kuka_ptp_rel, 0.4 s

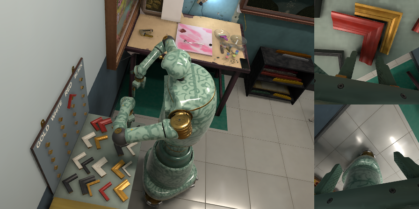R joints 29 83 -59 126 79 -74 103, 300 -377 -8, 0 1 -100, -56 -83 0, 110. L joints 81 8 -101 103 98 -97 -17, 359 -28 27, -1 0 -100, 57 -82 -1, 40. Torso joints 279. Base. Camera 322 1000 1389, -9 -67 -74, -99 0 12

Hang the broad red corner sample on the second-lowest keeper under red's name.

R: PTP_REL {A1 0.05, A2 0.10, A3 0.05, A4 0.10, A5 0.10, A6 -0.03, A7 0.01}
L: PTP_REL {A1 -1.04, A2 -0.12, A3 -0.30, A4 -0.93, A5 -1.26, A6 0.58, A7 -0.72}
